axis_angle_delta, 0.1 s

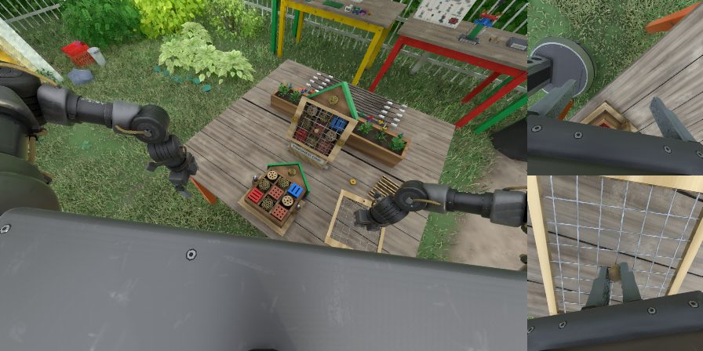R 341 -378 88, 0 0 -100, 1 -100 0, 17. L 391 325 231, 0 0 -100, 100 7 0, 110. Base. Camera 115 7 847, 48 6 -88, 12 -99 0

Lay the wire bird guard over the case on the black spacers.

right position: 0.7 2.6 3.8; rotation: 0.00 0.00 1.00 9.5; gripper: 0.8
left position: 0.0 0.0 0.0
base: 0.0 0.0 0.0
